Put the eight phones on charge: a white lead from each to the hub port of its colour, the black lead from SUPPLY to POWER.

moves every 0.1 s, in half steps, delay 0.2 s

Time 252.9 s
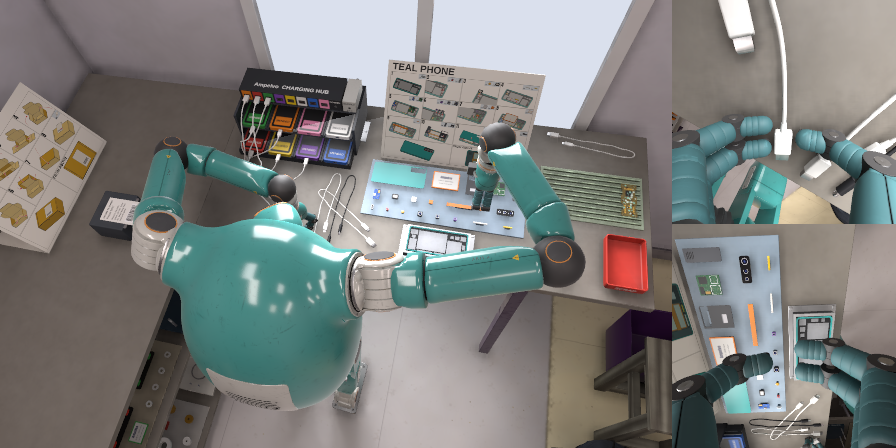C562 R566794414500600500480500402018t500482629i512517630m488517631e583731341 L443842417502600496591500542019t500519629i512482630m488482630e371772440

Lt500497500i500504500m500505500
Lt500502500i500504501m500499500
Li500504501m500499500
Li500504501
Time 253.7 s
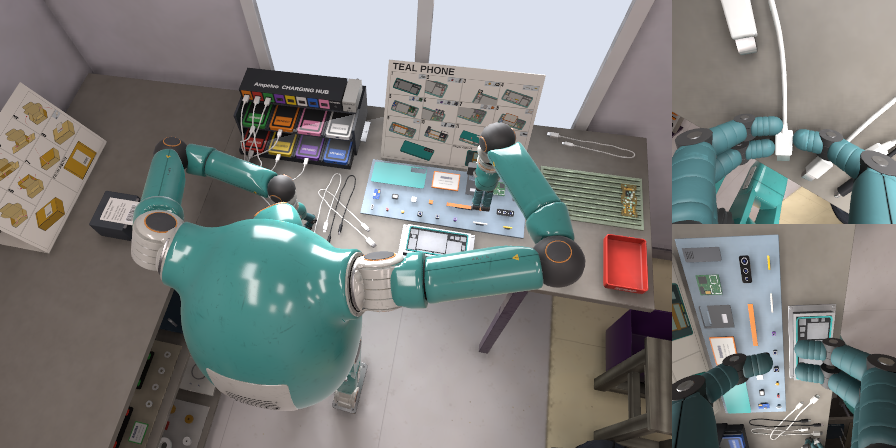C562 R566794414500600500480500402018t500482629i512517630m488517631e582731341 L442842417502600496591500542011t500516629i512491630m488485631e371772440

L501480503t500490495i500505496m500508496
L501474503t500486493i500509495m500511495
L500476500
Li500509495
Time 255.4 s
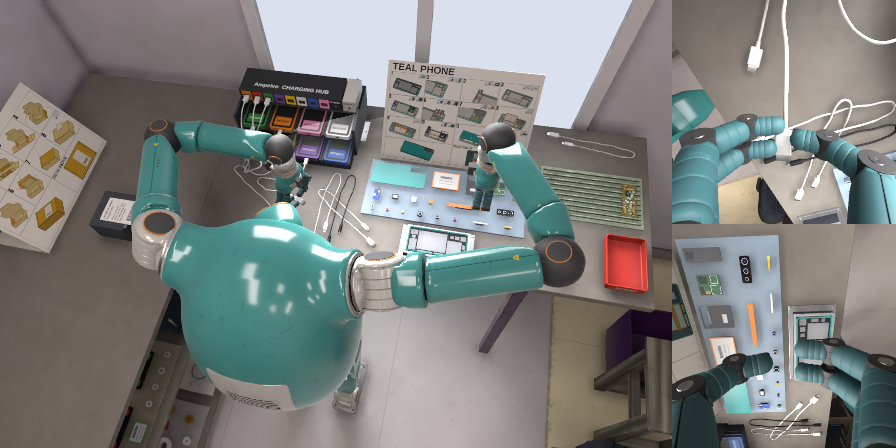C562 R566794414500600500480500402018t500482629i512517630m488517631e583731341 L444817434503600500555499584007t500514629i512493630m488487630e370758443

L459470564502430504500
L458472563502430504500
L458474563502428504500
L458474563502428504500e478474494
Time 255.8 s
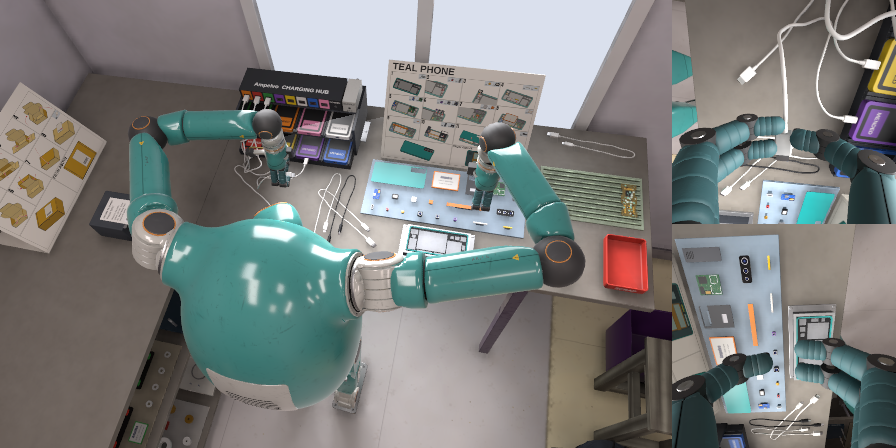C562 R566794414500600500480500402018t500482629i512517630m488517631e583731341 L436809449500600502504498600007t500514629i512493630m488487630e362753442

L458474563502430504500
L462476568501430503500
L467480576501430503500
L478488584500430504500
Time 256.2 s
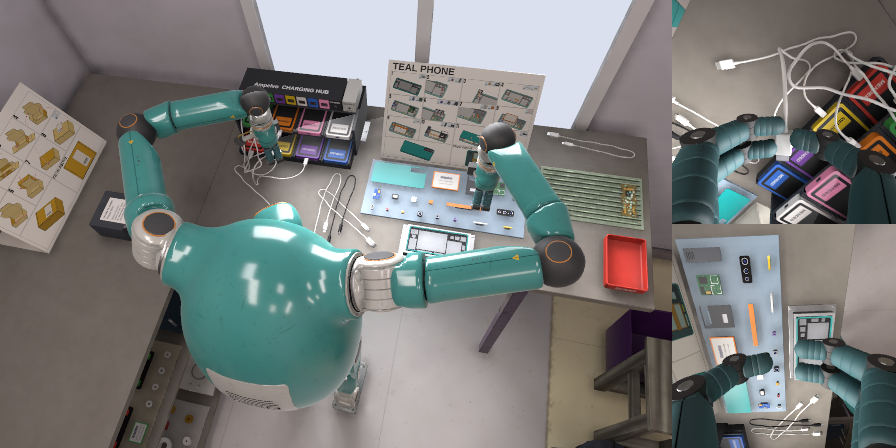C562 R566793414500600500480500402018t500482629i512517630m488517631e582731341 L426803463497600503451496587007t500514629i512493630m488487630e357748441

L490500594500430504500
L506512599500434504500
L517518601501440503500
L518518590502456501500
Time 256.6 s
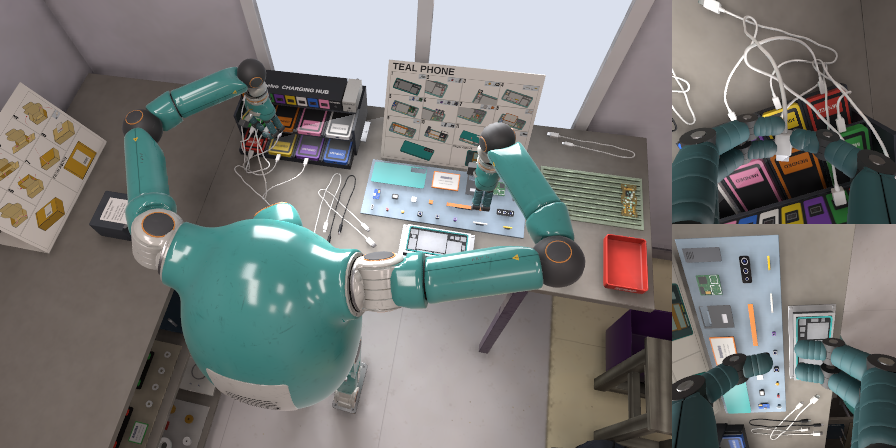C562 R566794414500600500480500402018t500482629i512517630m488517631e583731341 L422801482494600499414495550007t500514629i512493630m488487630e361747442

L516514575502474501500
L511508556
L506506536503498502500
L503504518
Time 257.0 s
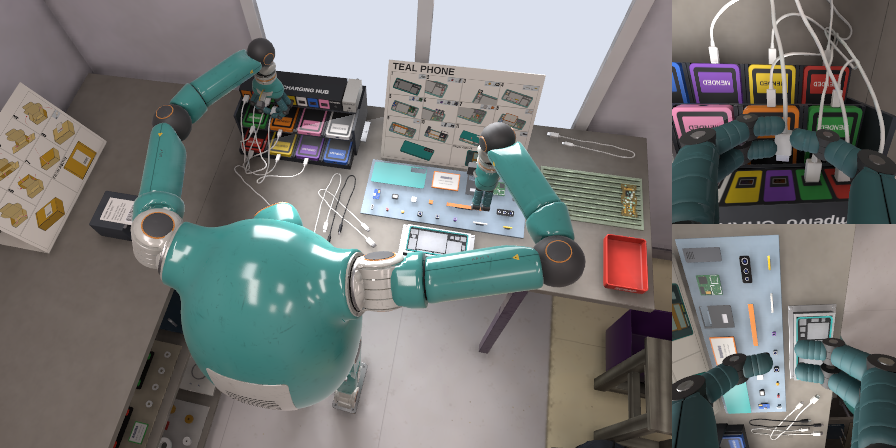C562 R566794414500600500480500402018t500482629i512517630m488517631e583731341 L426804500494600496403495523007t500514629i512493630m488487630e379748446

hold
hold
L499500502
hold
hold
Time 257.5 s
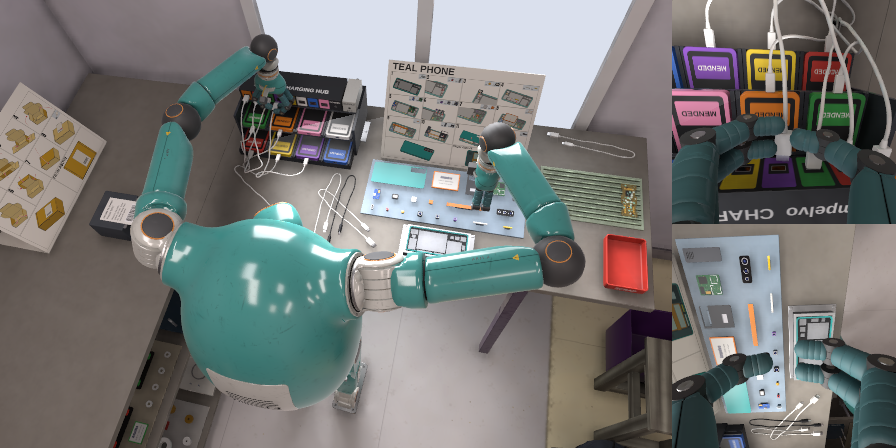C562 R566793414500600500480500402018t500482629i512517630m488517631e583731341 L427805503493600497403494523007t500514629i512493630m488487630e385748446

hold
hold
L506502506502502497500t500486492i500510494m500511495
L511504513505502496500
L510504515504502498500
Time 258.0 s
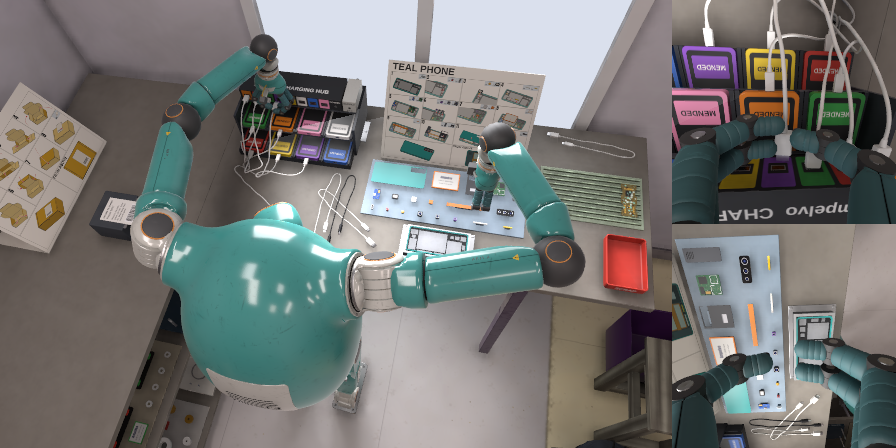C562 R566794414500600500480500402018t500482629i512517630m488517631e583731341 L427805504494600498403494523007t500514629i512493630m488487630e385748446

L506502513
L504500512502500497500
L502500515505500496500
L504502516505500496500
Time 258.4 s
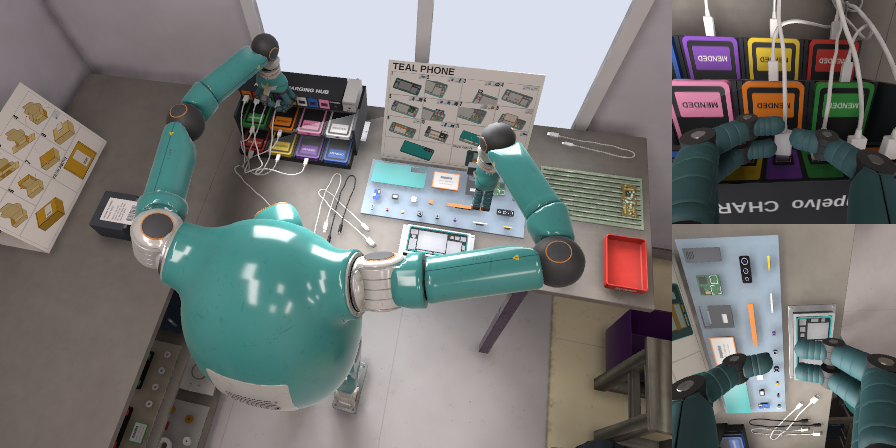C562 R566793414500600500480500402018t500482629i512517630m488517631e583731341 L428806506495600500403496524007t500514630i512492631m488487630e387748446

L504502521505500496500
L504502524505500496500
L505502526505500496500
hold
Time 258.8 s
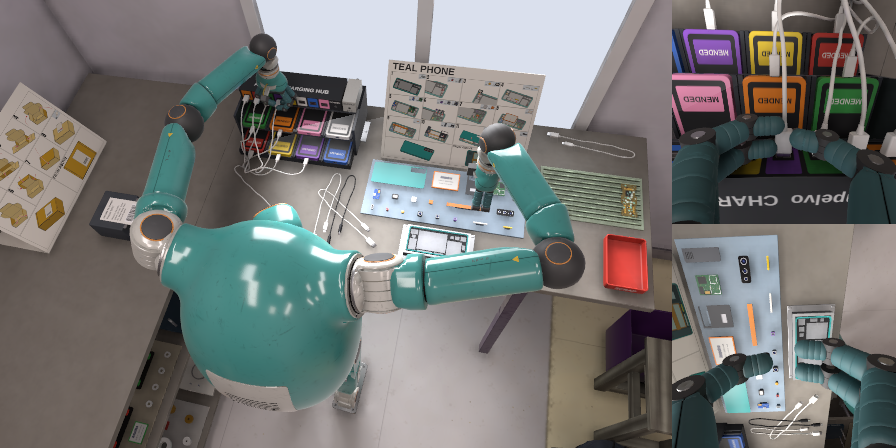C562 R566793413500600500480500402018t500482629i512517630m488517631e582731341 L428806508498600502403498524007t500514630i512492631m488487630e387748446

hold
hold
L502502508t500488492i500510494m500510495
L500500500t500495496i500502497m500504497
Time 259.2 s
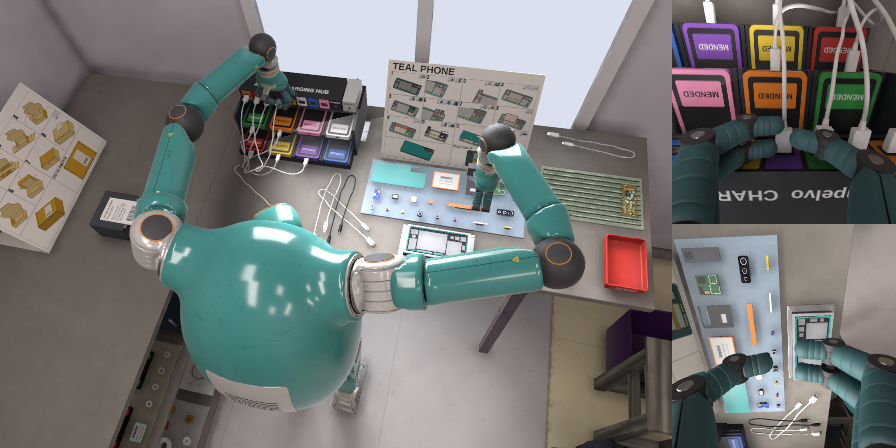C562 R566793413500600500480500402018t500482629i512517630m488517631e583731341 L429806509499600504403498524007t500514630i512492631m488487631e387748446

L501500498t500503499i500493499m500497499
L499498497t500506501i500490500m500495500
L501484491t500506501i500489501m500494500
L501468479500502500500t500505500
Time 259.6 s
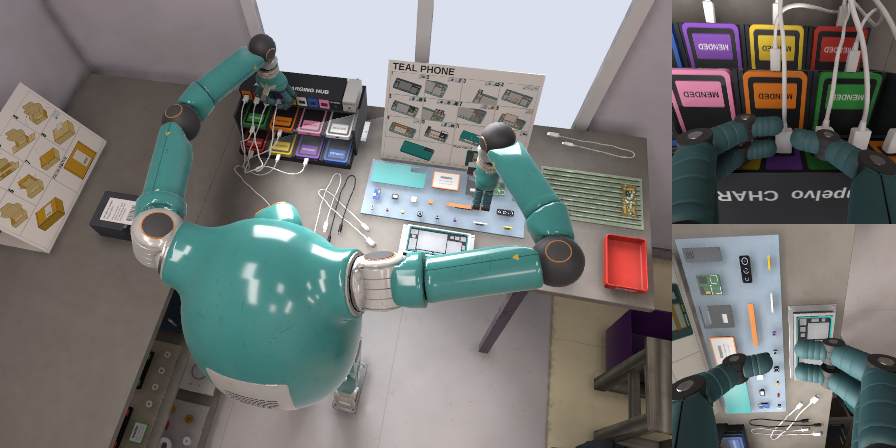C562 R566794414500600500480500402018t500482629i512517630m488517631e583731341 L429805509499600505403498524010t500515629i512490629m488486630e384748446

L504462451500508500500t500502499i500497500m500498500
L507466422498518499500
L509478403498540499500t500499500
L510486397498560499500
